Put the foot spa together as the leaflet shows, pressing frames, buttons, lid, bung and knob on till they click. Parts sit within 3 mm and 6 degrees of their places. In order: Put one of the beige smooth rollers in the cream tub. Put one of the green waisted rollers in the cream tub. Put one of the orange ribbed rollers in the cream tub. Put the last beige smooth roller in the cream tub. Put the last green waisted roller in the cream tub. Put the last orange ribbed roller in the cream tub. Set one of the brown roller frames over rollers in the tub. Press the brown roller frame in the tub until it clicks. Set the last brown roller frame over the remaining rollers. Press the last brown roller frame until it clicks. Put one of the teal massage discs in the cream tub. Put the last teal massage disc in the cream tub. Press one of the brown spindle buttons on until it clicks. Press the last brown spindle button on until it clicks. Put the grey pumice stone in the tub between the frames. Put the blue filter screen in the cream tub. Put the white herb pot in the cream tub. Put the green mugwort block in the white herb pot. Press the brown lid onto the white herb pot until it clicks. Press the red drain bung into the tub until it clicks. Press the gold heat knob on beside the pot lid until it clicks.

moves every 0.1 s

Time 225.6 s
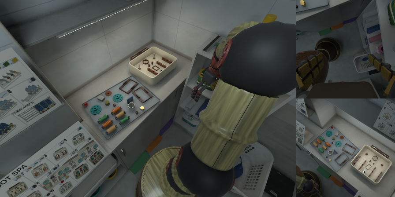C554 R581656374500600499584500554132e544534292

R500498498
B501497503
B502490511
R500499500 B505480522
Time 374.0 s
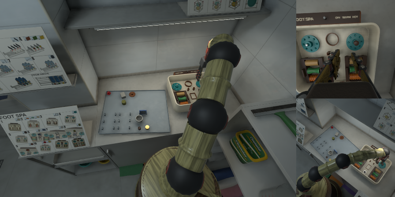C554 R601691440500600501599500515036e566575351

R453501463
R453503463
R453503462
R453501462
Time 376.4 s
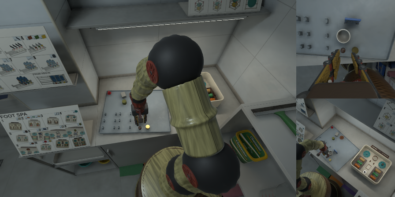C554 R490705354501600500599499515036e515546306

R494517496
R500508499
hold
hold
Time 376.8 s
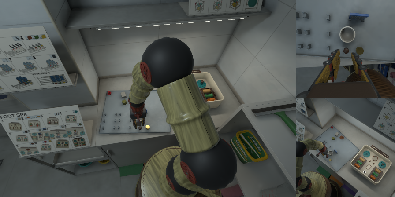C554 R488710352500600500599500515036e513548308

R501499500
hold
hold
R502499501
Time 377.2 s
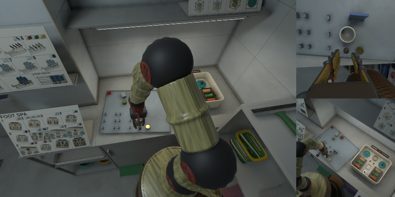C554 R488710352500600500599500515036e513549309

R502500501
hold
R501499500
hold
hold
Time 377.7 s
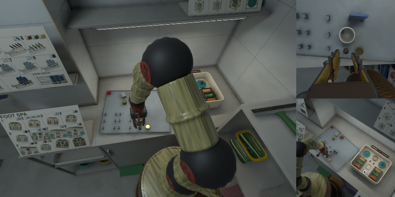C554 R488710353500600500599500515036e513549309

R502505500
R502513500
R502521500
R501523500
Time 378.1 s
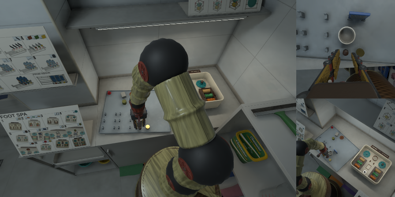C554 R488715353500600500599500515036e511552313

R501521499
R501516499
R501509499
hold
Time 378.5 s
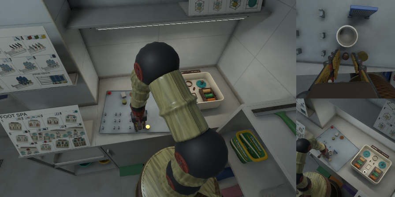C554 R489723353500600499599500515036e508557318

hold
R501498499500500500477
hold
hold
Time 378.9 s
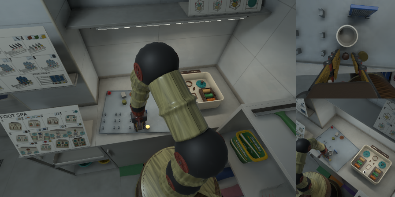C554 R488723353500600500599500515036e508557318

hold
hold
hold
hold
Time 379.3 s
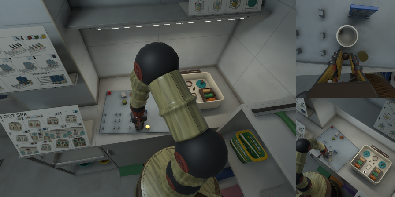C554 R488723353500600500599500515021e508557318

hold
R501499500500500500492
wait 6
R502498499
hold
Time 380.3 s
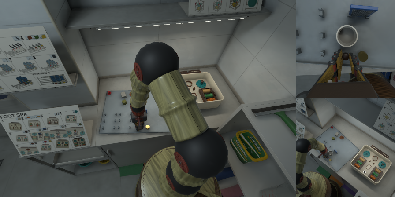C554 R489723353500600500599500515020e508557318

hold
R501499499
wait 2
R501491499
R501481500
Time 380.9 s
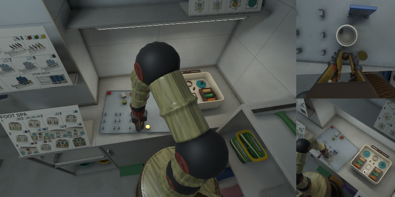C554 R489721352500600500599500515020e509556317

R504467504
R509457510
R518456520
R527464530
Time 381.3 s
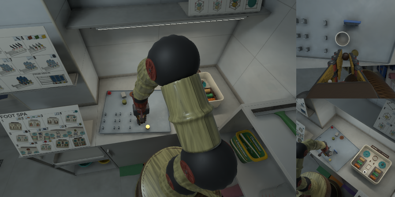C553 R493705359499600500599501515020e516547309

R533476539
R536486544
R538492545
R539494545
